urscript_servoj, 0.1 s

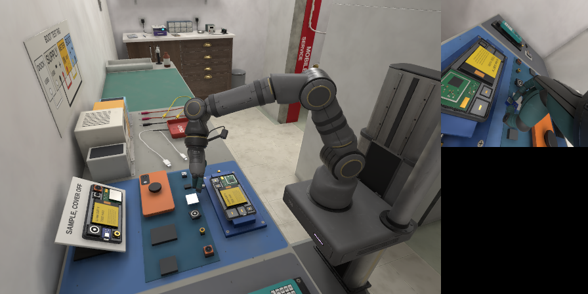R joints 12 24 -10 86 43 75 -103, 502 -44 29, 0 0 -100, 37 93 0, 7, tips 15 25 91, 15 51 92, 6 37 54. Torso joints 404. Base. Camera 616 469 503, -27 -80 -54, -95 32 1
servoj([0.2008, 0.4221, -0.1831, 1.5015, 0.7546, 1.3067, -1.8014])
rq_move(234)
set_thumb([0.015, 0.025, 0.091])
set_index([0.015, 0.051, 0.092])
set_middle([0.006, 0.037, 0.054])
set_torso([0.404])
set_base([0.000, 0.000, 0.0000])

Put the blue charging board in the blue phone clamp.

servoj([0.1386, 0.2562, -0.1961, 1.7181, 0.7653, 1.1136, -1.6420])
rq_move(255)
set_thumb([0.015, 0.029, 0.089])
set_index([0.016, 0.047, 0.090])
set_middle([0.006, 0.037, 0.055])
set_base([0.000, 0.000, -0.0003])
